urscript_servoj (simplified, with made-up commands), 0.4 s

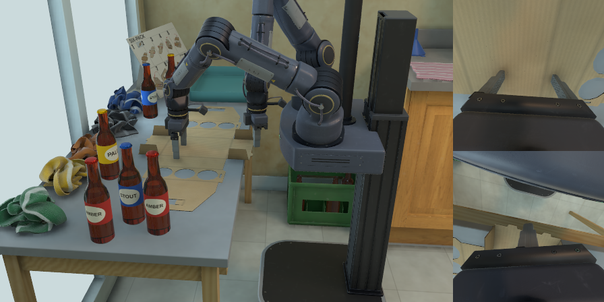R joints -49 53 -7 128 -34 16 59, 257 2 23, 0 0 -100, -31 95 0, 0. L joints -5 63 16 83 -47 50 47, 521 49 14, 0 0 -100, 3 100 0, 100. Torso joints 533. Base. Camera 176 1523 719, 11 -90 -43, -99 -12 -1
right: servoj([-0.8479, 0.9164, -0.1205, 2.2367, -0.5875, 0.2852, 1.0319])
right: rq_move(255)
left: servoj([-0.0916, 1.1013, 0.2774, 1.4534, -0.8120, 0.8720, 0.8191])
left: rq_move(23)
set_torso([0.533])
set_base([0.000, 0.000, 0.0000])

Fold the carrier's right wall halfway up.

right: servoj([-0.8603, 0.9644, -0.1473, 2.2334, -0.5967, 0.2318, 1.0441])
left: servoj([-0.0891, 1.1146, 0.2705, 1.4524, -0.8155, 0.8599, 0.8267])
set_base([0.000, 0.000, 0.0004])
